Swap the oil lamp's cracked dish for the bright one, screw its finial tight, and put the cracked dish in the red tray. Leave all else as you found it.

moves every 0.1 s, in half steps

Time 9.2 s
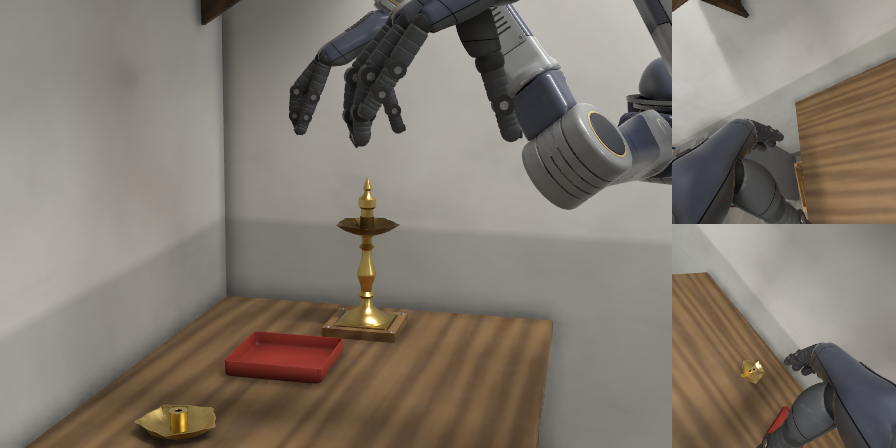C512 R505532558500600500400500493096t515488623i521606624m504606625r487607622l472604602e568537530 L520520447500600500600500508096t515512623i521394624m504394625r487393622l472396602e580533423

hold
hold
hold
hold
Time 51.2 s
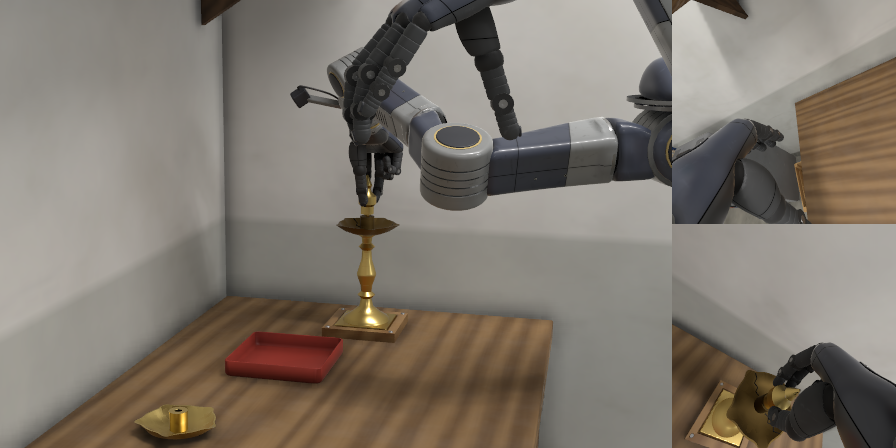C512 R514574669500600500533500594022t515528624i525565626m506566625r491540561l479540555e540547577 L519520447500600500600500507096t515512623i521394624m504394625r487393622l472396602e580533423

R504498497498418500500i498488496m500490496r500500497l500500498
R504498497498408500500
R504498499500408500500e502452489
R504498499500408502500i497487496r499501498l500501498e498454513
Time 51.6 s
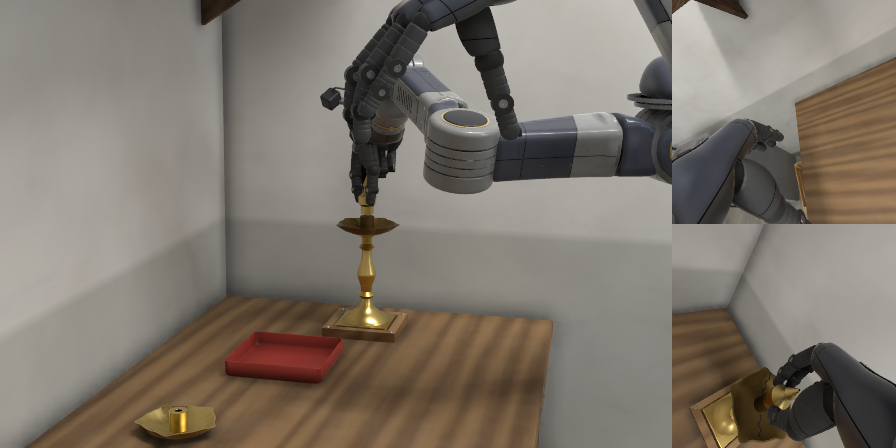C512 R514574669501600499467501594022t516528624i525565626m506565625r491540558l479540553e541540572 L519521447500600500600500508096t515512623i521394624m504394625r487393622l472396602e580533423

R504498499500406502500
R502500500500402500500
R504498499500396500500r500502499l500501499e496458582
R504498499498392500500e501462597
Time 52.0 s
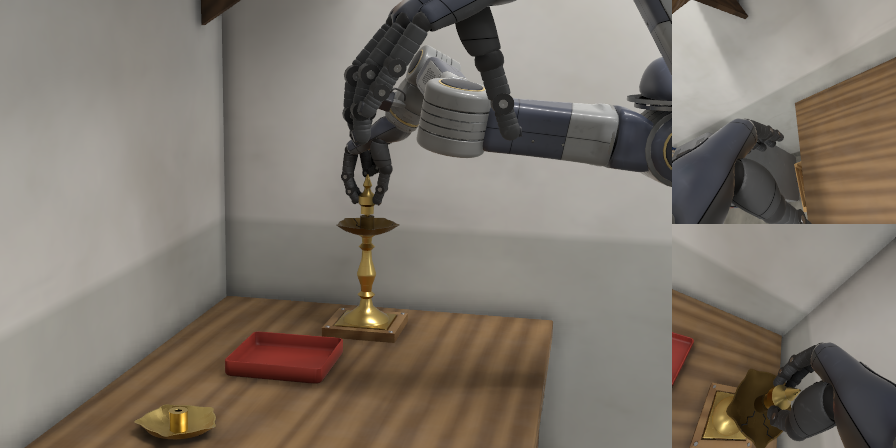C512 R514574669501600500412501547022t516528624i524565626m506566625r490541556l478541551e540531585 L519520447500600500600500507096t515512623i521394624m504394625r487393622l472396602e580533423

R502500502498392502500
R504498501498410502500t501512496i499493498m500494498e509488590
R504500499500448502500t500501500i500499500m500499500r500499500
R502502500500500500500t500499500i500501500m500502500
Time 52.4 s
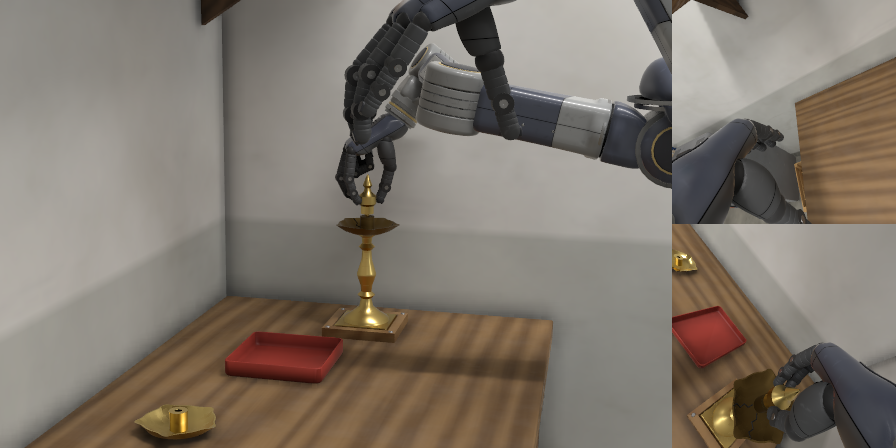C512 R514574669501600500401501489023t516528624i524565626m506566625r490542556l478542551e542527601 L520520447500600500600500508096t515512623i521394624m504394625r487393622l472396602e580533423

R502502498498558500500t499498500i500503500m500503500e493504448
R504502497500594500500t500497500i500504500m500504500
R504498497500606500500t500497500i500504500m500504500e496522395
R502498500500608500500
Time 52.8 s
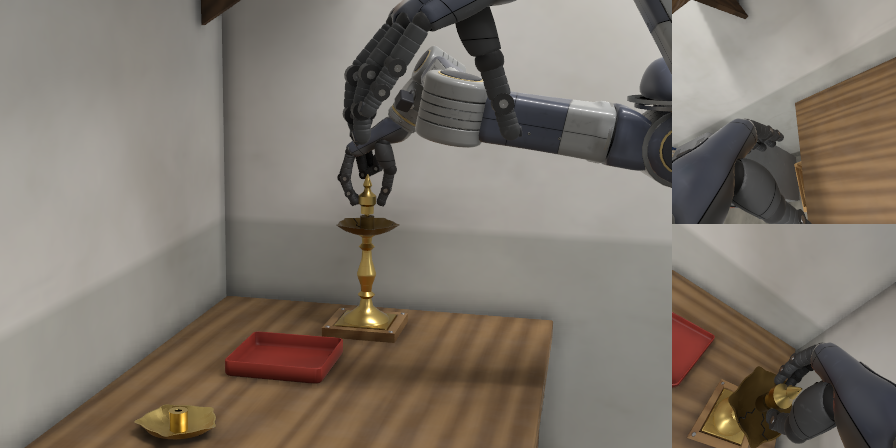C512 R514574669501600499406501535030t516525624i524569626m506570625r490541556l478542551e540530585 L520520447500600500600500507096t515512623i521394624m504394625r487393622l472396602e580533423

R500498502502602500500m500501500r500500502l500499501
R500498502502596500500r500500504l500498504e506550440
R500498502502594500500r499501505l501498506
R500498502502592500500t499502500i500497500m500498500r500499508l501499508
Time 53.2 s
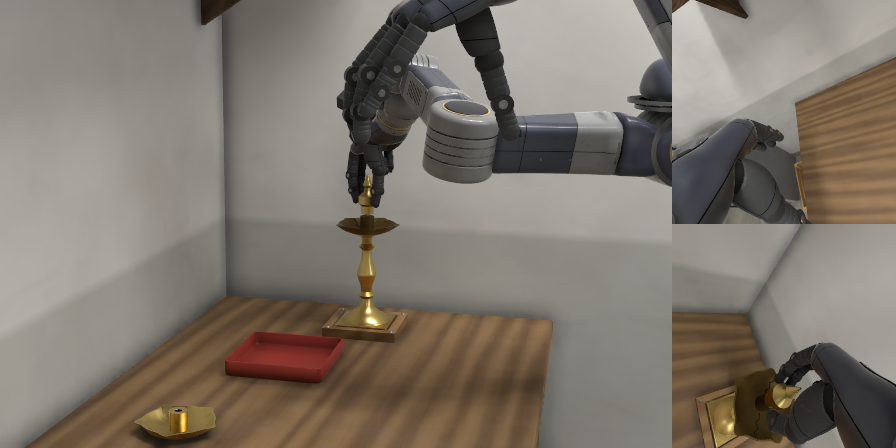C512 R514574669500600499464501593033t516523624i524571626m506571625r490541560l478540554e541540573 L519521447500600500600500507096t515512623i521394624m504394625r487393622l472396602e580533423

R500500500500594500500t499505500i500493500m500495500
R500500500500596500500t499505500m500495500l500500503e495528529
R502498502502578500500t500505500i499498500m500498500
R504496501502544500500t500501500i499496499m500498499
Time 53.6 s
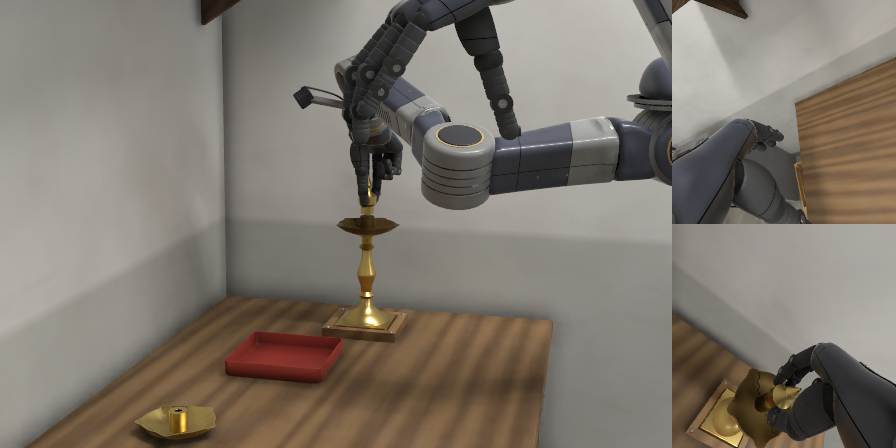C512 R513574669500600500529500596025t515527625i524567626m506568626r490540566l479539560e540547577 L519520447500600500600500507096t515512623i521394624m504394625r487393622l472396602e580533423

R504494501500496500500t501509498i499493498m500494498r500500499l500500498
R502494500498442500500t502518494i498488496m500491496r500500497e505486471
R502496498498412502500t502523492i498487496m500490496l501500497
R504496499500406502500r500500497
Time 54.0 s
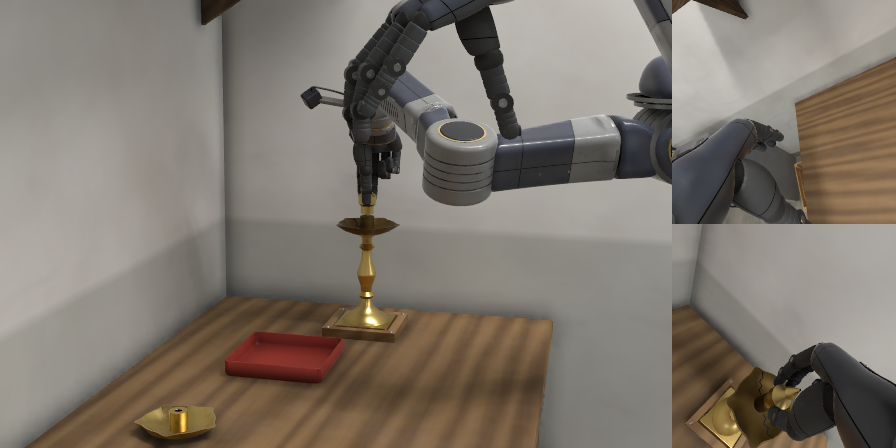C512 R514574669500600499498501600022t515529624i524566626m506566625r490540563l479539558e541544573 L519520447500600500600500507096t515512623i521394624m504394625r487393622l472396602e580533423

R504496499500408500500r500500497l501501497e501446496
R502496500500408500500r500500497e497450519
R502496500500408502500r500500497l500500498
R504496501500404502500r500500497l500500498
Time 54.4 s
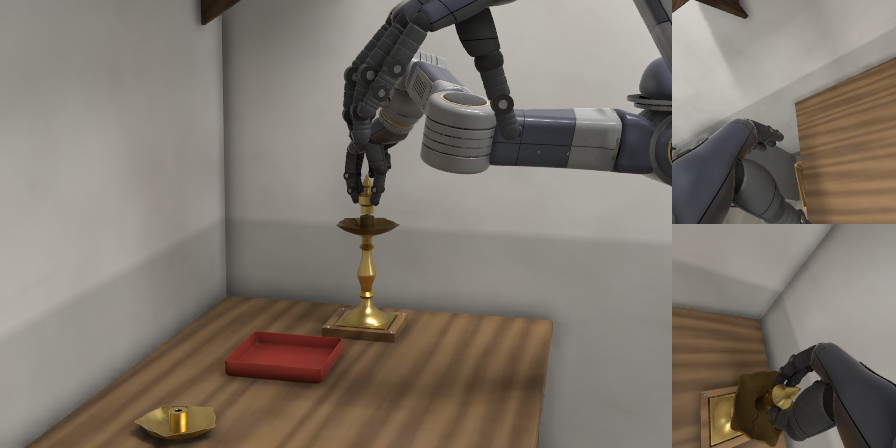C512 R514574669501600499441501581022t515529624i524566626m506566625r490540560l479540555e541535576 L519521447500600500600500507096t515512623i521394624m504394625r487393622l472396602e580533423

R504496501500398502500
R502496502500392502500r500501498l500501498e502460595
R502496502498390502500
R502494502498416502500
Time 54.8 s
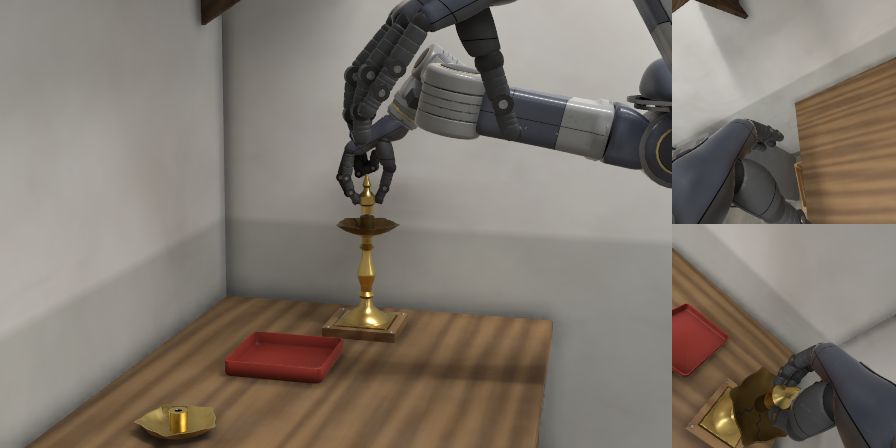C512 R514574669501600500401501516022t515529624i524565626m506566625r491540558l479541552e541527596 L519521447500600500600500507096t515512623i521394624m504394625r487393622l472396602e580533423

R502490502500460502500r499501499l500501499
R502488500
R504486497t501517495i498489497m500492498r499501499l500501499
R504488497t501514496i498491497m500494498r500502499
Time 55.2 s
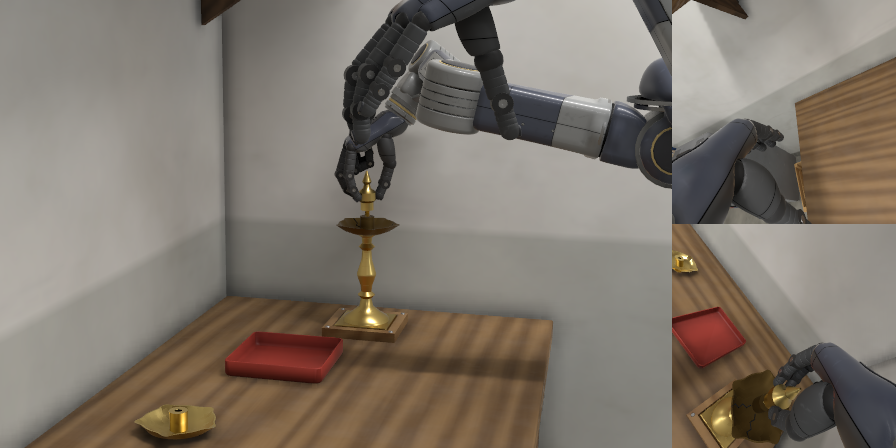C512 R514572669501600500401501488022t515529624i524565626m506566625r490541556l478542551e542526601 L519520447500600500600500507096t515512623i521394624m504394625r487393622l472396602e580533423

R502494500498500500500
R502498502
Ri499491498
Rt501517495i499490498m500493498
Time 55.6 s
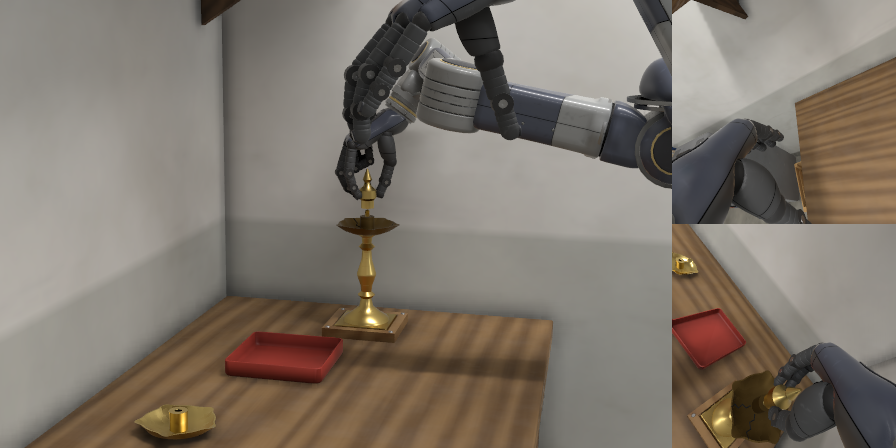C512 R514571669501600500401500488023t515528624i524566625m506566625r490543556l478542551e542526602 L519520448500600500600500507096t515512623i521394624m504394625r487393622l472396602e580533423

R503492495t501520493i498488497m499491497
R507482493t501521492
R518482473502506500500t502521493i498488496e499486468
R535494443500512500500m500490496e496488430
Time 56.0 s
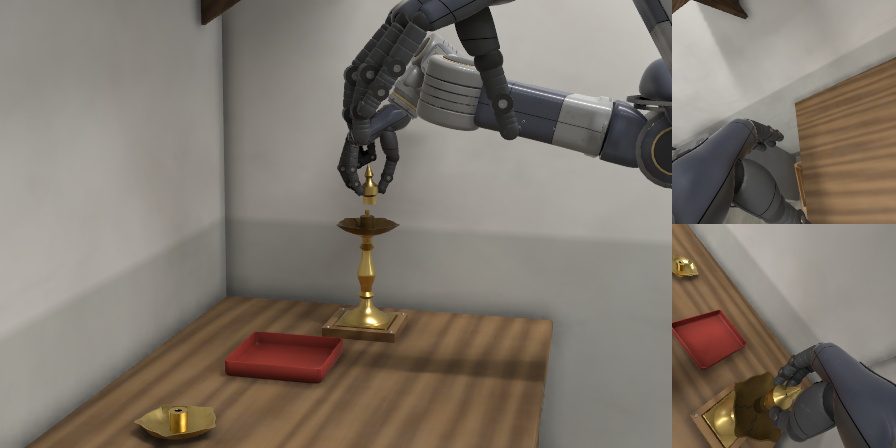C512 R515569668501600500401501489022t514529624i524565626m505567625r490543556l478542551e542524598 L519520447500600500600500507096t515512623i521394624m504394625r487393622l472396602e580533423

R547502421500516502500e497498409
R552506416500518500500e502504404
R549518419500520498500e508510405
R544534427500520498500
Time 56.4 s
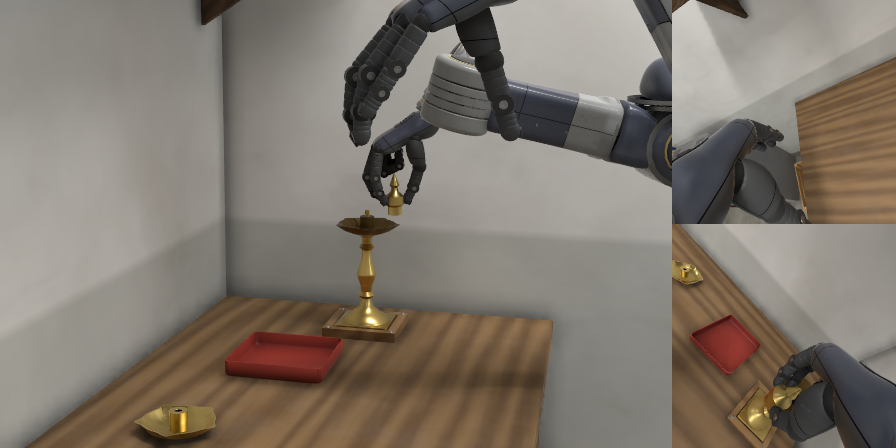C512 R526571649500600500400500504022t514529624i524565626m506566625r490543556l478542551e542525578 L519521447500600500600500508096t515512623i521394624m504394625r487393622l472396602e580533423

R538554439500518500500
R531570454500516500500
R521584468498514498500e508540454
R515590481498514498500e506540466
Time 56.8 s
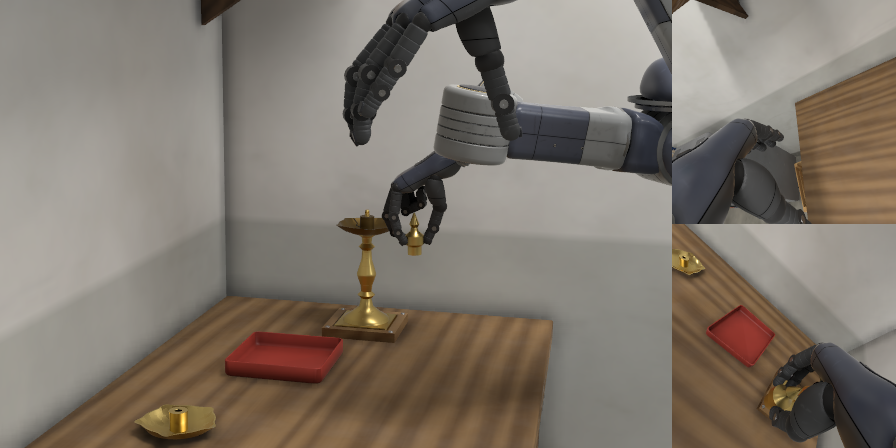C512 R532584639500600501401500515022t514529624i525565626m506566625r490543556l478542551e544533564 L519520447500600500600500507096t515512623i521394624m504394625r487393622l472396602e580533423

R510592488500512500500e505548473
R508592488500512500500e506548477
R510592488500512500500e508548478 Le498502500
R510592488500512500500e510550478
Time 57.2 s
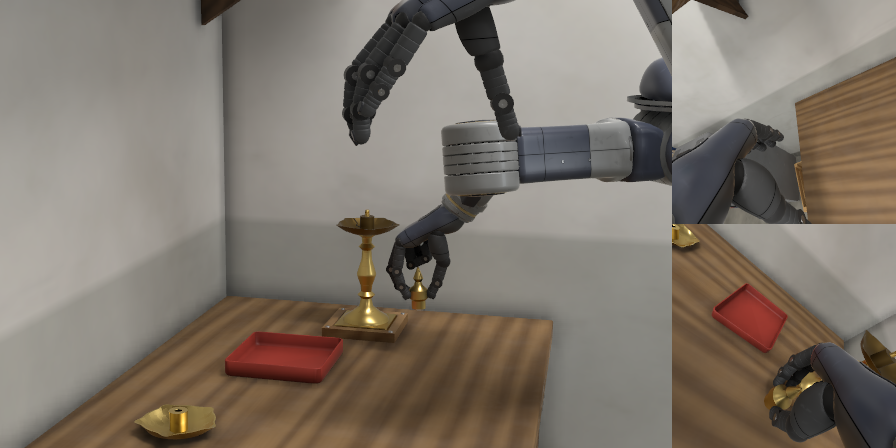C512 R533605635501600500403501525022t514529624i525565626m506566625r490543556l478542551e546544559 L519520447500600500600500507096t515512623i521394624m504394625r487393622l472396602e580533423

R508578490500510500500e509540484
R505554493500506500500e507524491
R504534497t504521493
R504522499
